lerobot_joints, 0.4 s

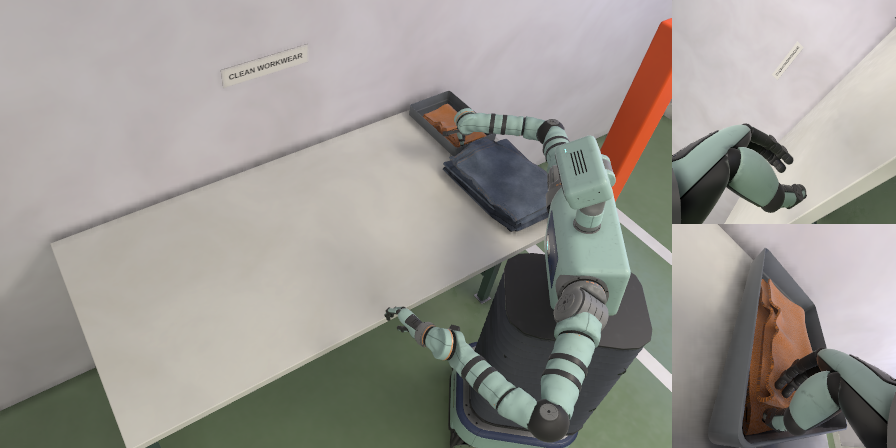R joints -6 79 10 87 76 -105 113, 328 -695 33, -18 0 -98, 6 -100 -1, 24, tips 12 21 104, 18 57 105, 3 57 105. L joints 38 84 -39 121 55 -20 39, 520 228 133, 41 -30 -86, -70 51 -50, 26, tips 13 -20 104, 18 -59 106, 4 -59 105. Torso joints 211. Base. Camera 590 1148 1554, 8 -66 -75, -99 -15 3
{"right_j1.pos": -6.3, "right_j2.pos": 79.2, "right_j3.pos": 9.6, "right_j4.pos": 86.9, "right_j5.pos": 75.9, "right_j6.pos": -104.9, "right_j7.pos": 112.9, "right_grip.pos": 30, "right_thumb_x.pos": 12.3, "right_thumb_y.pos": 20.9, "right_thumb_z.pos": 104.3, "right_index_x.pos": 17.8, "right_index_y.pos": 57.4, "right_index_z.pos": 105.0, "right_middle_x.pos": 3.3, "right_middle_y.pos": 57.3, "right_middle_z.pos": 105.4, "left_j1.pos": 38.5, "left_j2.pos": 84.2, "left_j3.pos": -38.9, "left_j4.pos": 121.3, "left_j5.pos": 55.1, "left_j6.pos": -20.0, "left_j7.pos": 38.6, "left_grip.pos": 32, "left_thumb_x.pos": 12.7, "left_thumb_y.pos": -20.3, "left_thumb_z.pos": 104.3, "left_index_x.pos": 17.9, "left_index_y.pos": -59.0, "left_index_z.pos": 105.6, "left_middle_x.pos": 3.6, "left_middle_y.pos": -58.5, "left_middle_z.pos": 105.0, "t1.pos": 211.5, "forward.pos": 0.0, "left.pos": 0.0, "turn_left.pos": 0.0}

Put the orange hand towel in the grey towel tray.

{"right_j1.pos": -6.9, "right_j2.pos": 79.1, "right_j3.pos": 7.8, "right_j4.pos": 89.0, "right_j5.pos": 70.6, "right_j6.pos": -104.6, "right_j7.pos": 116.6, "right_grip.pos": 19, "right_thumb_x.pos": 12.9, "right_thumb_y.pos": 28.2, "right_thumb_z.pos": 102.8, "right_index_x.pos": 17.7, "right_index_y.pos": 53.0, "right_index_z.pos": 104.2, "right_middle_x.pos": 3.3, "right_middle_y.pos": 54.4, "right_middle_z.pos": 104.9, "left_j1.pos": 38.5, "left_j2.pos": 84.2, "left_j3.pos": -38.9, "left_j4.pos": 121.3, "left_j5.pos": 55.1, "left_j6.pos": -20.1, "left_j7.pos": 38.6, "left_grip.pos": 32, "left_thumb_x.pos": 12.8, "left_thumb_y.pos": -20.0, "left_thumb_z.pos": 104.3, "left_index_x.pos": 17.9, "left_index_y.pos": -59.1, "left_index_z.pos": 105.6, "left_middle_x.pos": 3.7, "left_middle_y.pos": -58.6, "left_middle_z.pos": 105.0, "t1.pos": 211.5, "forward.pos": 0.0, "left.pos": -0.1, "turn_left.pos": 0.0}
